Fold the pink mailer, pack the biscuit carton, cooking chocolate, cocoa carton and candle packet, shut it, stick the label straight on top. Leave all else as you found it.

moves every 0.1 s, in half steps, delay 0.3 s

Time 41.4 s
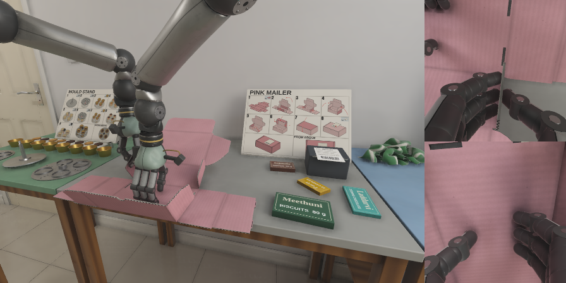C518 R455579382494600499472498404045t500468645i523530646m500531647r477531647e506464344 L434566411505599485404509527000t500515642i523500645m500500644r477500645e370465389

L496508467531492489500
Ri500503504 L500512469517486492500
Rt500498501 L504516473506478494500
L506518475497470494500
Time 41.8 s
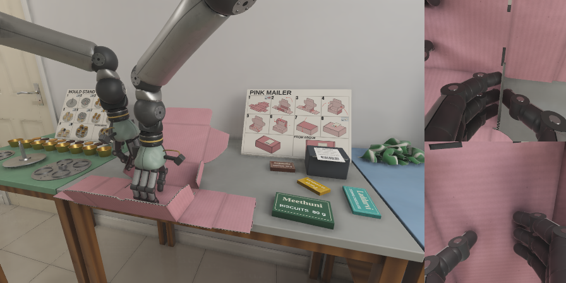C518 R455579382494600499472498404045t500468645i523530646m500531647r477531647e506464344 L433567406512598512404509528000t500515642i523500645m500500644r477500645e356466390

L507522476492464494500
Ri500504503 L509522480489460494500
L509522486489460494500t500480490i500515491r500513493
L509522489489462494500e511516497
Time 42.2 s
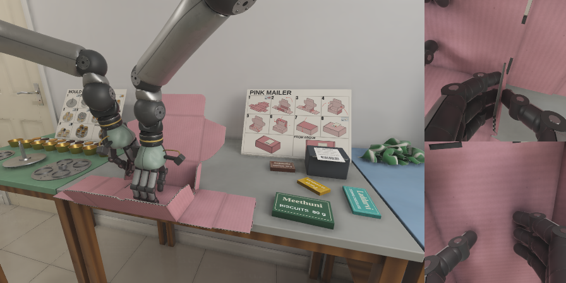C518 R455578382494600499472497404045t500468645i523530647m500531647r477531647e506464344 L434568402515597520402512514000t500514642i523500645m500500644r477500645e355469390

L506518492493474496500e508512497
L501514496496488499500
L499512496
Lt500481491i500516490m500512494r500514492
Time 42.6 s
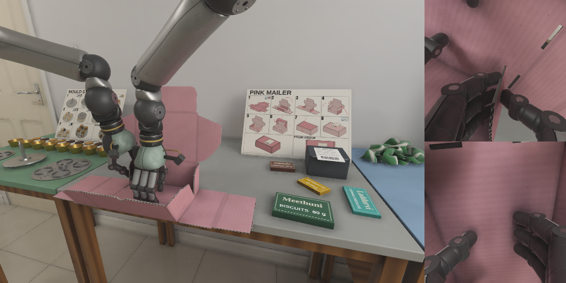C518 R455578382494600499472498404045t500468645i523530647m500531647r477531647e506464344 L436571399514597518403517484000t500513641i523499646m500499644r477499645e357473389

Ri500505503
L499512499
Rt500498500 L499514499
L497516497
hold
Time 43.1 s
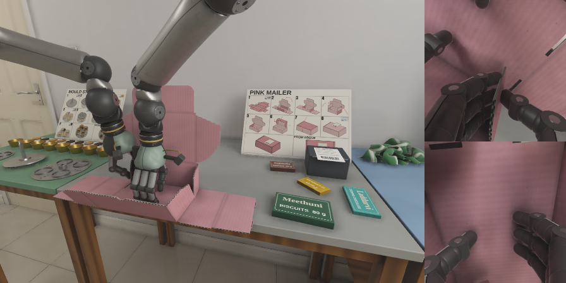C518 R455578382494600499472498404045t500468645i523530647m500531647r477531647e506464344 L436572399514597519404518479000t500513641i523499646m500499644r477499645e357474389

L499516499t500482492i500518489
hold
L497516500
Rt500499500i500506503
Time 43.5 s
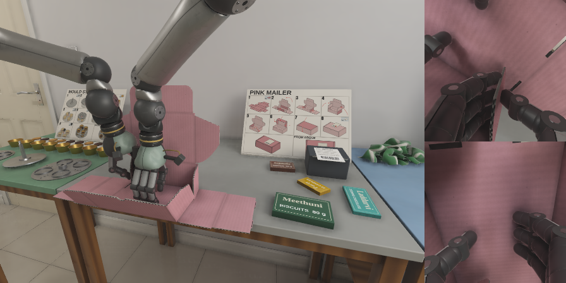C518 R455579382494600499472498404045t500468645i523530646m500531647r477531647e506464344 L436572399514597519404518479000t500513641i523499646m500499644r477500645e357474389

hold
hold
R501478496t500497500i500508502m500502499r500502500
R501432493t500492500i500512502m500505499r500506500
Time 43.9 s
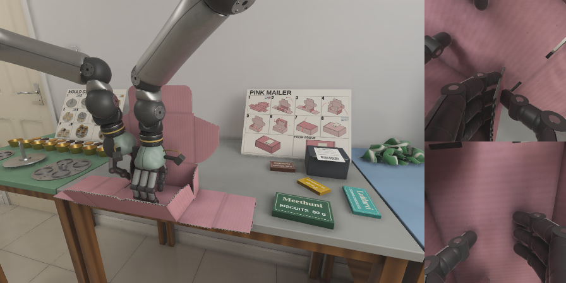C518 R455579382494600499472498404045t500468645i523530646m500531647r477531647e506464344 L436572398514597519404518479000t500513641i523499646m500499644r477500644e357474389

R501396496t500491500i500509499m500509500r500509500 L497516500t500480490i500514492m500511494r500511494
R507392490506500503500t500490500i500507498m500511500r500511500
R535418476508502509500t500489500i500507498m500512500r500511500 L496514501
R565444461511504514500t500488500i500508499m500512500r500512500
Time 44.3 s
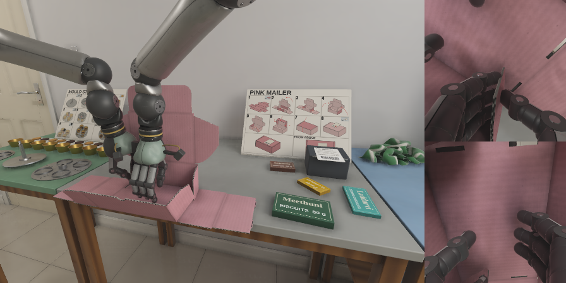C518 R455572382493600500472498404049t500465645i523537648m500532646r477532647e509460342 L436573399514597518404518479000t500513641i523499646m500499644r477500644e357474389

R586466451515506518500t500488500i500510500m500512500r500512500 L499516501
R594478444518506518500t500488500i500511500m500512500r500512500e618498372
R596484441518506518500t500490500i500509500m500509500r500509500e607504355
R592486445518506518500e591516342
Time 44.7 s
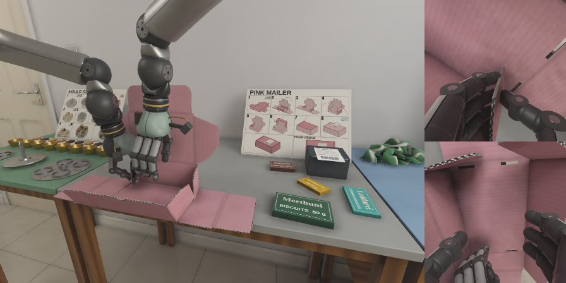C518 R465552376486599509470504405077t500452645i523547647m500547647r477547647e532449325 L436573398514597518404518479000t500513641i523498646m500498644r477500644e357474389

R592486445517506520500e573522332
R591492444518506521500e553526326
R584516442521508521500e531534335 L496516501
R572546440521508521500e511536352
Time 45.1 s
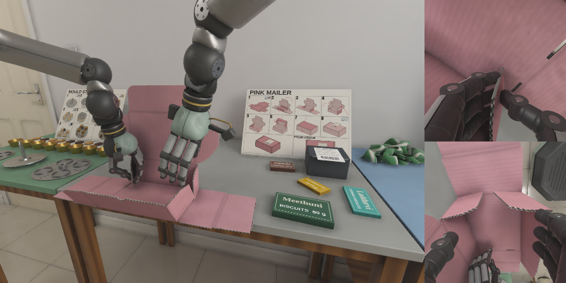C518 R483549365474594522465512407097t500442645i523557647m500557647r477557647e549451300 L436573399514597518404518479000t500512640i523497646m500498644r477500644e357475389

R563566441521506521500
R555576445521506521500 L496518501
R553578445521508521500
R554580444521508521500
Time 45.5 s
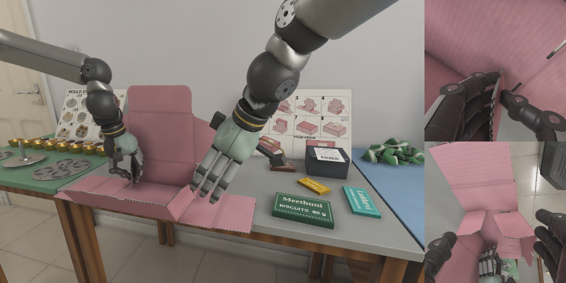C518 R503554352460583539456520412099t500441645i523558647m500558647r477557647e556459259 L436573398514597518404518479000t500512640i523497646m500498644r477500644e357475389

R550582448520508520500e494530491
R543590455517506517500e498542518
R519596473511504511500e498558544
R493598493
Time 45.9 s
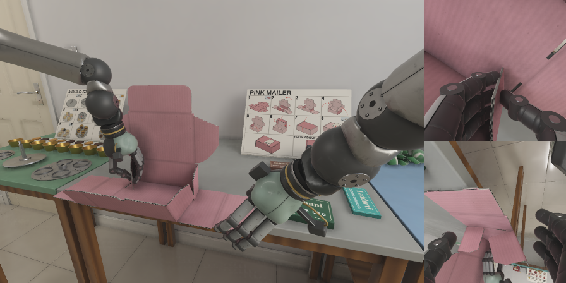C518 R513569341451570552449525418099t500441645i523558647m500558647r477558647e555463250 L436573398514597519404518479000t500512640i523497646m500498644r477500644e357475389

R452572511
R425532524
R439486518
R473450510500500500500 L496516501
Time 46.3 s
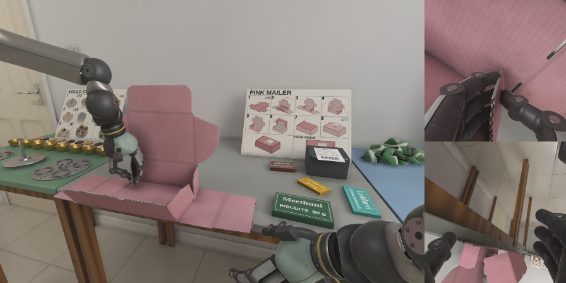C518 R517591335446561559445527421099t500441645i523558647m500558647r477558647e554477260 L436573398514597519404518479000t500512640i523497646m500498644r477500644e357475389

R490432507496494501500
R491424508490488501500
R487412510487484504500
R480404511486484506500
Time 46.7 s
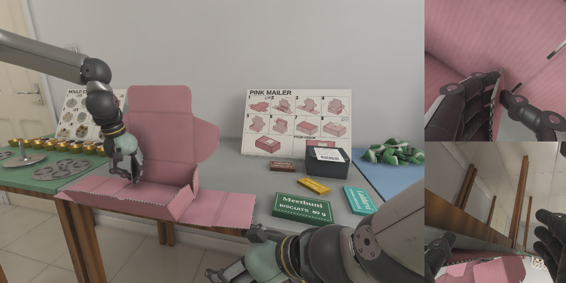C518 R507587338446561559445527421099t500441645i523558647m500558647r477558647e554474258 L436573398514597519404518479000t500512640i523497646m500498644r477500644e357475389

R469404517484484504500
R463414520486482503500
R473444515492488503500
R489480506
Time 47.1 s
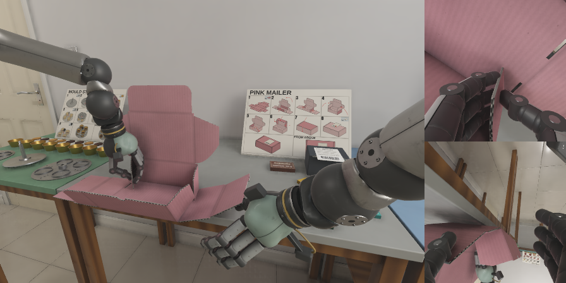C518 R504568340439564547452518414099t500441645i523558647m500558647r477558647e555465252 L437573399514597518404518479000t500512640i523497646m500498644r477500644e357475389

hold
Rt500499499
hold
hold
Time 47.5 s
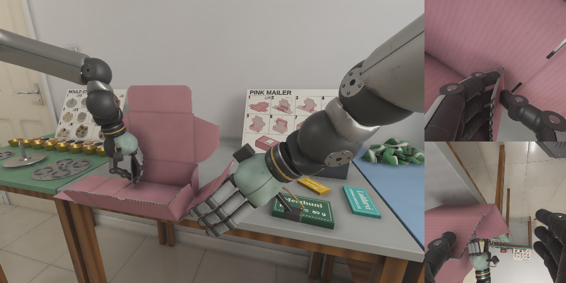C518 R499558342436565540458513410099t500441645i523558647m500558647r477558647e555464253 L437573399514597518404518479000t500512640i523497646m500498644r477500644e357475389

R496498501
hold
R497498503
hold
hold
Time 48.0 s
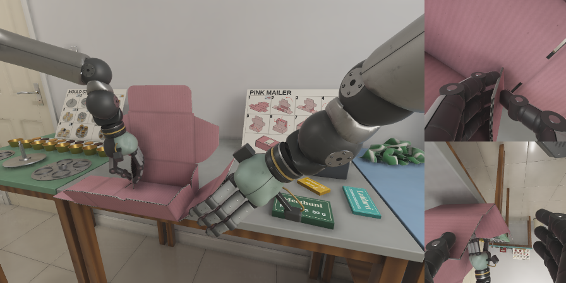C518 R499558342435565539458513410100t500440644i523558647m500558647r477558647e555464253 L437573399514597518404518479000t500512640i523497646m500498644r477500644e357475389

Rt500499501
R484484510497496500500
R457456528493490501500t500500501
R433442538493490501500e505492545
R423450534494492500500e504494550
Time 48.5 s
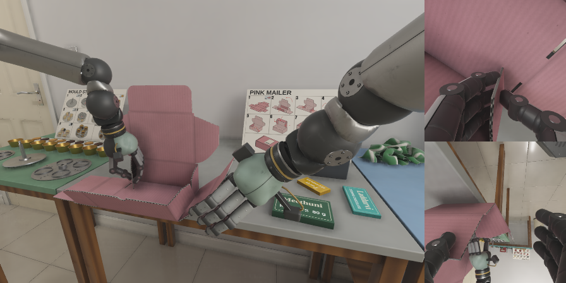C518 R498557343435565538459512410100t500440645i523558647m500558647r477558647e555464254 L437573399514597518404518479000t500512640i523497646m500498644r477500644e357475389

R421466525496494501500e503498551
R425480521
R431494518501502493500
R436508518503508477500
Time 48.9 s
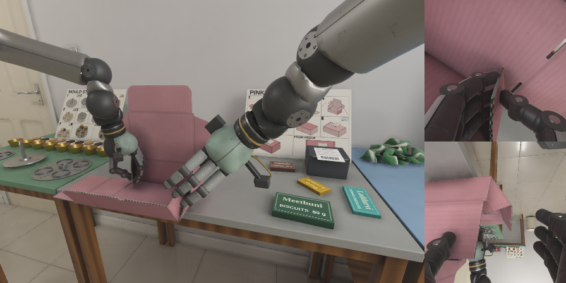C518 R483547350432566531464507407100t500440645i523558647m500558647r477558647e556463264 L437573399514597518404518479000t500512640i523497646m500498644r477500644e357475389

R443520520504512467500
R452528525506514463500
R467524524506510469500
R484512513t500501499
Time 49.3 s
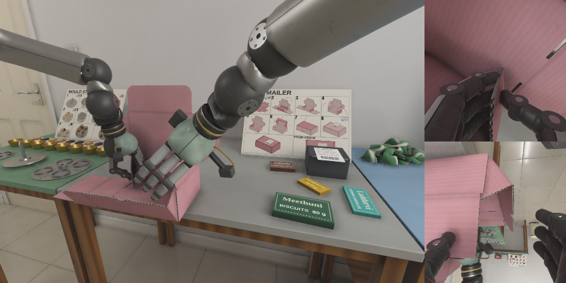C518 R469548354444575536461514409100t500440645i523558647m500558647r477558647e555464276 L437573399514597519404518479000t500512640i523497646m500498644r477500644e357475389

hold
hold
hold
R497500500499500499500
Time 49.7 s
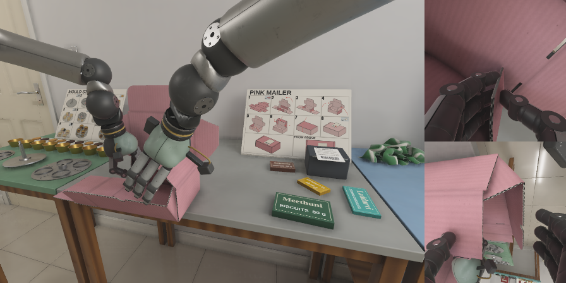C518 R466551357456580540459522411100t500440645i523558647m500558647r477558647e553466285 L437573399514597518404518479000t500512640i523497646m500498644r477500644e357475389

hold
R490510501509506494500t500502501
R480526503524514485500e494534508
R476530498530518482500e487548510
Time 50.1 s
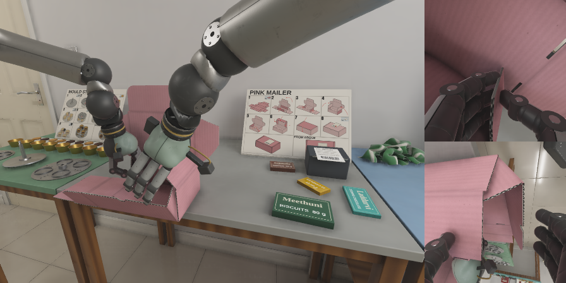C518 R466551357457581540459522411100t500440644i523558647m500558647r477558647e553466285 L437573399514597518404518479000t500512640i523497646m500498644r477500644e357475389

R482522496526518486500
R486516494524516490500
R487514493523514492500t500504501e486570474
R489514494520512492500t500505501e480578472
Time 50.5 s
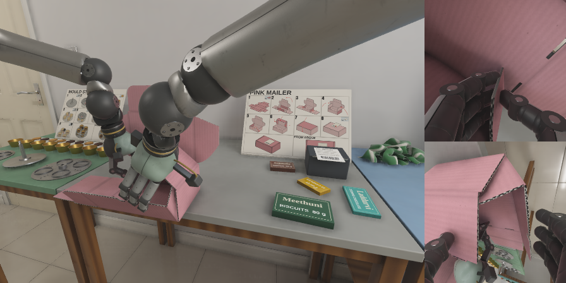C518 R462556357471575559453542423101t500438644i523558647m500558647r477558647e552475286 L437573399514597518404518479000t500512640i523497646m500498644r477500644e357475389

R497512511510506493500
R506506531496498496500
R511500545486492497500t500505501
R514500548480490497500 L496518501
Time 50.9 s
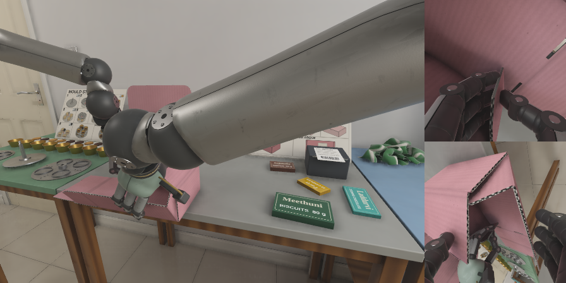C518 R461558357480568570449554433101t500438645i523558647m500558647r477558647e549486282 L437573399514597519404518479000t500512640i523497646m500498644r477500644e357475389

R513502544475490497500
R511502537472490497500t500501501
R508500525477492497500r500498500
R506500517483494497500t500499500
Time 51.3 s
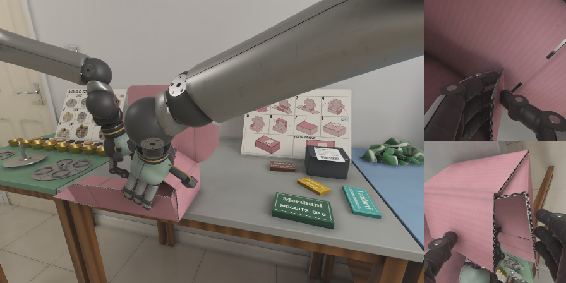C518 R463559367477577560455547424097t500443645i523558647m500558647r477559647e548479293 L437573399514597519404518479000t500512640i523497646m500498644r477500644e357475389

hold
Rt500499500
R499502501497500500500t500499500 L496514499
Rr500498501
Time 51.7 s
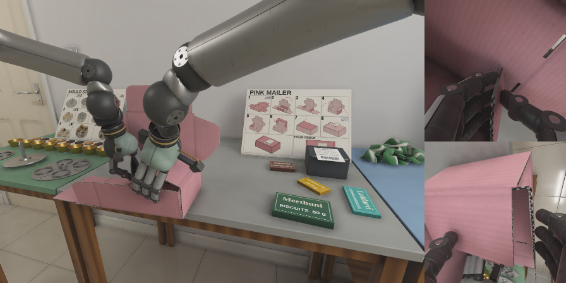C518 R465559370476583550460538417098t500442646i523558647m500558647r477559646e547475300 L437573399514597518404518479000t500512640i523497647m500498644r477500644e357475389

R499500501t500499500 L496516499
hold
R504502507500496500500t500499499
R510502516500492500500t500499499
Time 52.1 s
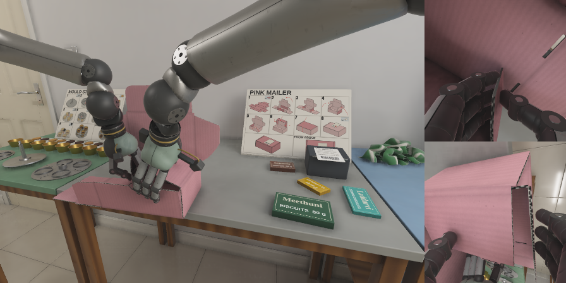C518 R465559370476584549460537416099t500442646i523558647m500558647r477559647e546475301 L436573399514597519404518479000t500512640i523497647m500498644r477500644e357475389

R510502513499492501500t500499499r500497500 L497518500
R503500506
hold
Rr500497500
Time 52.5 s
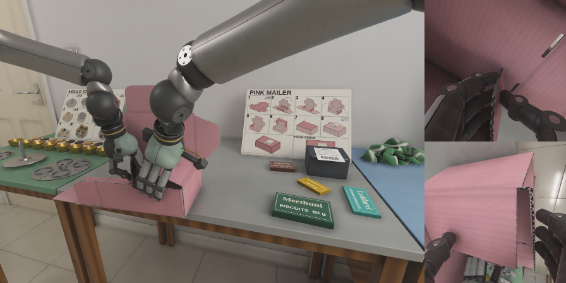C518 R466559372474584548463537415100t500440645i523558647m500558647r477559647e547474300 L436573399514597519404518479000t500512640i523497647m500498644r477500644e357475389

R499500501499500499500
R500504508487494496500 L494514500
R503510514475486491500t500500501 L494512500
R503512517466484489500e463468579
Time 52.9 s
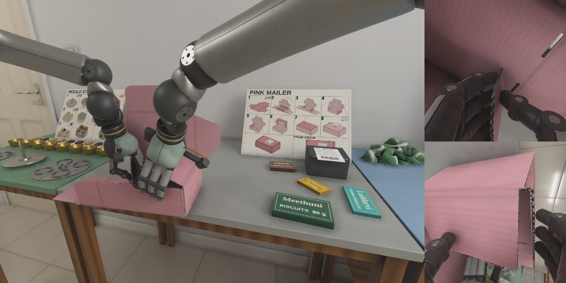C518 R466559372474584548464537415100t500440644i523558647m500558647r477558647e547474300 L437573399514597518404518479000t500512640i523497647m500498644r477500644e357475389

R501514513463488486500
R503516508465492481500 L496510499
R503516506468494481500t500501500
R501510501479496487500
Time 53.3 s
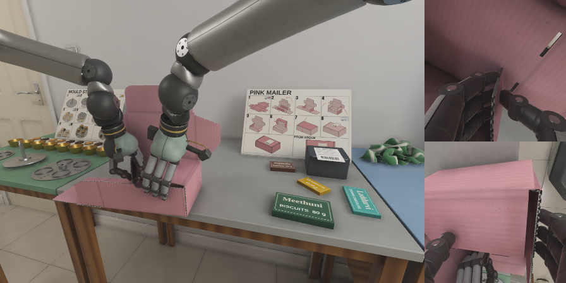C518 R467562375477594526475520405101t500439645i523558647m500558647r477557646e540469314 L436573399514597518404518479000t500512640i523497647m500498644r477500644e357475389

Rr500499500
R501502499496500499500t500502501
R501500499
hold
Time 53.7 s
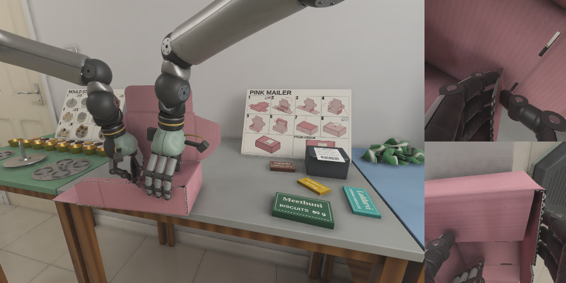C518 R468564375485598511479508402101t500439645i523558647m500558647r477557646e532467324 L436573399514597518404518479000t500512640i523497647m500498644r477500644e357475389

R499500499500500500500t500503500 L500500500500500500500
Rr500500501
L499502499
R500500497
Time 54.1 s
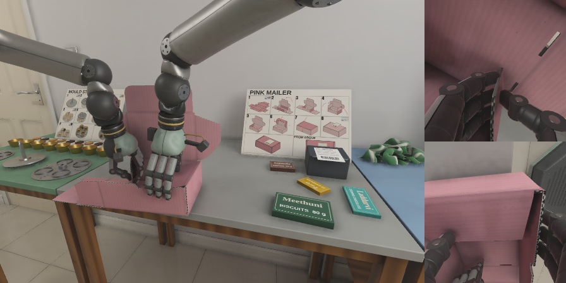C518 R468564375486598510479507402101t500439645i523558647m500558647r477557646e532466325 L436573399514597518404518479000t500512640i523497647m500498644r477500644e357475389

hold
Rr500500499
L499498499500500500500
hold
Li500515492r500513493
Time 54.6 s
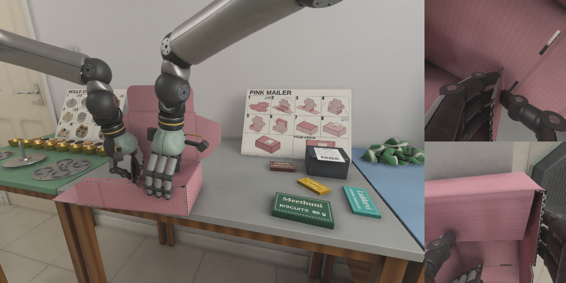C518 R468564375485598510479507402100t500440645i523558647m500558647r477558647e532466324 L436573399514597519404518479000t500512640i523497646m500498644r477499645e357475389

hold
L499498499
hold
Li500514493r500515492
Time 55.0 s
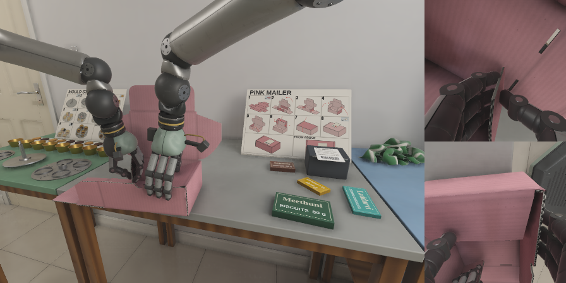C518 R468564375486598510479507402100t500441645i523558647m500558647r477558646e532466324 L436572399515597519404519479000t500512640i523498646m500498644r477499645e357474389

Rt500501500
Lt500485493i500510495m500509496r500511494
Lt500495498i500504499m500503499r500504498
Lt500501500i500499500m500499500r500499500
hold
Lt500501500r500499500
Li500499500m500499500
Lt500503500i500497499m500497499r500497499
Lt500510502i500491500m500490501r500491500
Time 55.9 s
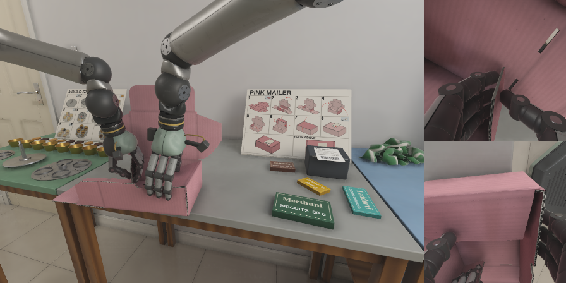C518 R468564375485598510479507402100t500441645i523558647m500558647r477558646e532466324 L436572399514597519404518479000t500514641i523496647m500496645r477497646e356474389

Lt500517503i500485500m500483501r500484501
Lt500520504i500484501m500484502r500483502
Rt500500501 Lt500518503r500488501
Lt500514502
Lt500501501r500497500
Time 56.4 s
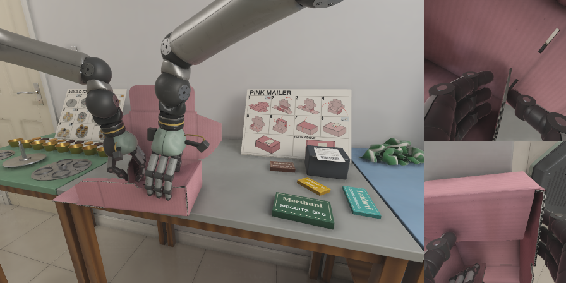C518 R468564375486598510479507402100t500441645i523558647m500558647r477558646e532466324 L436572399514597519404518479028t500528644i523484646m500482646r477484646e357474389

Lt500492500
Lt500488500
Lt500496499i500503499m500502499r500503499
Rt500500499 Lt500488497i500509498m500508498r500509498
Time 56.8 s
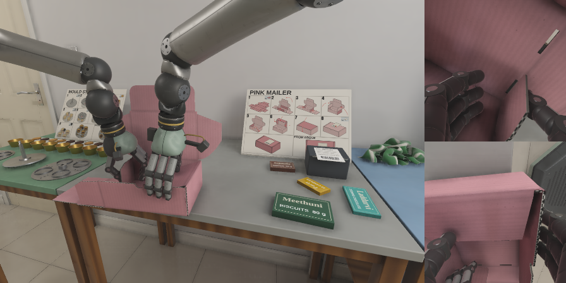C518 R468564375486598510479507402100t500440645i523558647m500558647r477558646e532466324 L436572399514597519404518479041t500537646i523478647m500478647r477478647e357474389

Lt500480493i500514496m500513496r500513496
Lt500481493
Lt500500502i500492502m500493502r500492502
L500500497499502501500t500508504i500488503
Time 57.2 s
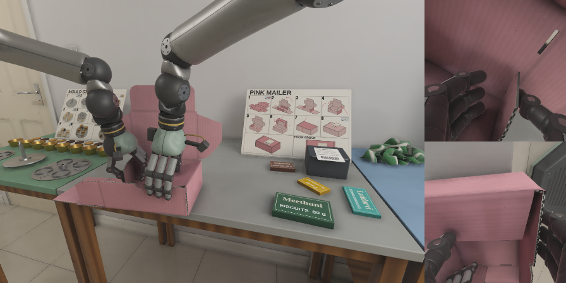C518 R468564375486598510479507402100t500440645i523558647m500558647r477558646e532466324 L436572399514597519404518479028t500528644i523482646m500482645r477483646e357474389

Rt500501500 L500508497490514510500t500511506
L499518499487528518500t500508503
L489524503487534521500t500505502
L480526506487532518500
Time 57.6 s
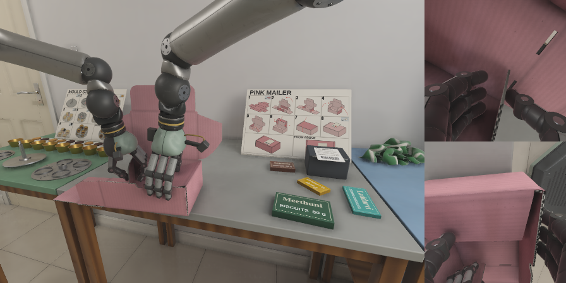C518 R468564375486598510479507402101t500440644i523558647m500558647r477558646e532467324 L436573399512598515403515483027t500524645i523479647m500479646r477479647e359474389

Rt500501501 L483526503491518511500t500499499
L493522499499506504500t500497499
Rt500502501 L496524499t500498499
L496526499t500497499
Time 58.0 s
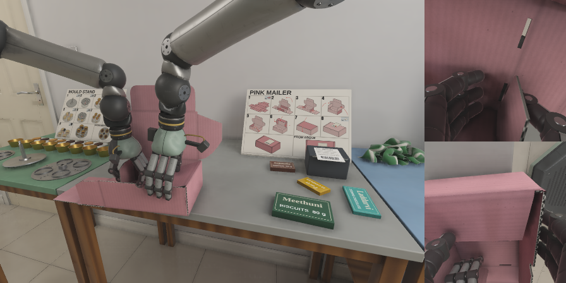C518 R468564375485598510479507402100t500440644i523558647m500558647r477558646e532466324 L433578400501600505400501503032t500527646i523477647m500478647r477477647e366474388

L496528499
L496530499
Lt500496500
hold
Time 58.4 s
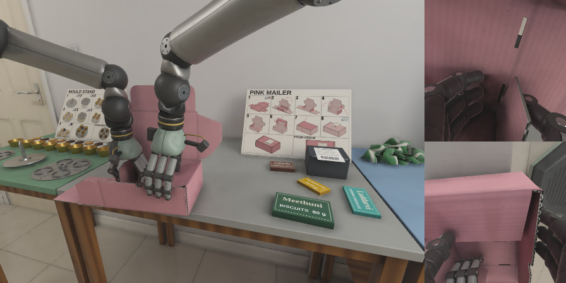C518 R468564375486598510479507402101t500439645i523558647m500558647r477558646e532467325 L433578400501600505400501503031t500527645i523477646m500478647r477477647e367475388

Rt500503500 Lt500495500i500499502m500499500
Lt500494501
R500502503496500499500
R506506506489498491500 Lt500494501i500499503m500499501
R510510507480496486500
R508516506476496481500 Lt500494500
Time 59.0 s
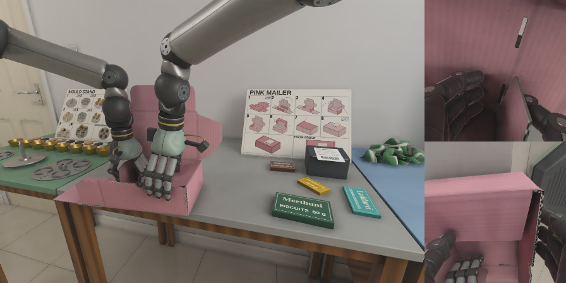C518 R468564375486598510479507402100t500440645i523558647m500558647r477558646e531467325 L433578400501600504400500503031t500527645i523477646m500477646r477477647e367475388

R504522499477498480500e438492551 Lt500493500
R499526487486500480500t500500501e442484546
R499530479490502479500e446484539
R503530475494502480500t500500501e457490528 Lt500493499m500501499e500512497
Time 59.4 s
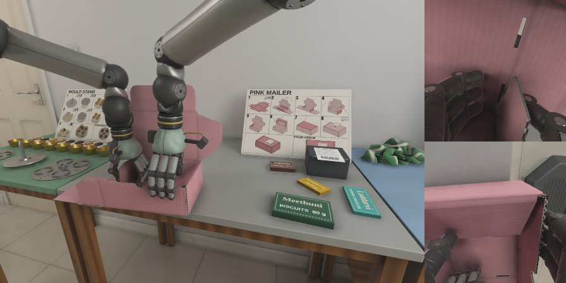C518 R470566375495600498482497402098t500442645i523558647m500558647r477558646e524466332 L433578400500600504400500503031t500526645i523477646m500477647r477477647e367475388

R509526477497500486500t500501500e473498515 Lt500493499i500500502
R518522482496500493500
R527516490 Lt500493499
R527506496 Lt500492499m500499500
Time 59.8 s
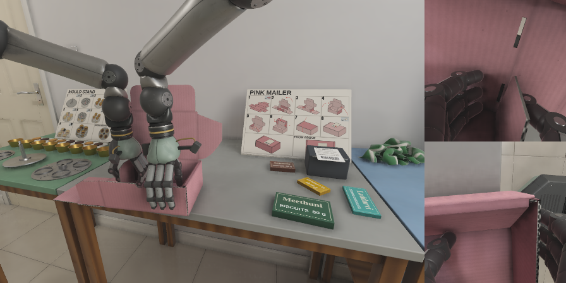C518 R470573371511599491481493402100t500440645i523558647m500558647r477558646e512463341 L433578400501600504400500503030t500526645i523476646m500477647r477477647e367474388

R527500496
R530498496 Li500501502
R531494495497504497500
R530492496 Li500503502
